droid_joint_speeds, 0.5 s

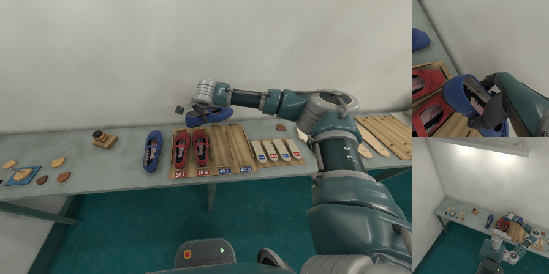R joints 89 30 -95 94 51 -66 47, 638 -32 174, 11 -21 -97, 92 38 3, 60, tips 15 3 125, 24 78 125, 6 80 125, -10 43 56, -22 42 50. Torso joints 680. Base. Head -5 50. Camera 132 -9 617, 64 -5 -77, -9 -100 0

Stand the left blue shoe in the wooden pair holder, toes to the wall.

[0.01, 0.37, -0.05, 0.31, 0.21, 0.44, -0.70, 0.52, 0.000, 0.000, 0.000, 0.000, 0.000, 0.000, 0.000, 0.000, 0.000, 0.000, 0.000, 0.000, 0.000, 0.000, 0.000, 0.002, 0.000, 0.000, 0.000, 0.00, 0.00]
